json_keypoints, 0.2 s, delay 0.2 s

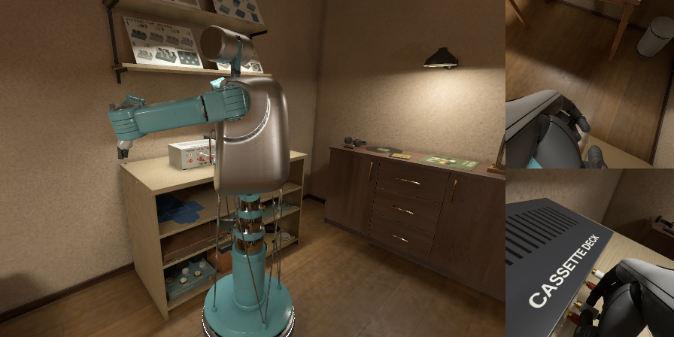R 158 -807 904, 29 -19 -94, -73 -68 -9, 2, tips 18 34 106, 19 55 108, 6 46 62. L 533 -8 1027, 39 -62 -68, 1 -74 67, 13, tips 17 -27 106, 18 -67 108, 7 -44 74. Base. Camera -20 1036 1276, 0 -96 -29, -100 -1 1
{"right": {"points": [124.1, -784.5, 1017.1, 166.5, -799.3, 905.3, 150.5, -814.1, 903.3], "thumb": [17.7, 33.6, 106.5], "index": [18.6, 55.3, 108.2], "middle": [6.3, 45.6, 62.3]}, "left": {"points": [486.5, 66.4, 1108.7, 533.5, -19.8, 1037.8, 533.2, 4.7, 1015.5], "thumb": [17.5, -27.0, 106.2], "index": [17.7, -66.6, 107.6], "middle": [6.6, -43.7, 74.1]}, "base": [0.0, 0.0, 0.000]}

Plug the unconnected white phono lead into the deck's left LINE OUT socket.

{"right": {"points": [134.2, -793.5, 1017.8, 176.7, -809.2, 906.2, 162.2, -822.8, 904.4], "thumb": [19.6, 44.2, 99.6], "index": [22.6, 39.3, 97.1], "middle": [6.3, 45.7, 62.2]}, "left": {"points": [487.2, 65.8, 1108.4, 534.2, -20.4, 1037.4, 533.9, 4.2, 1015.1], "thumb": [16.8, -27.5, 106.3], "index": [17.7, -66.7, 107.5], "middle": [6.6, -43.7, 74.2]}, "base": [0.0, -0.1, 0.000]}
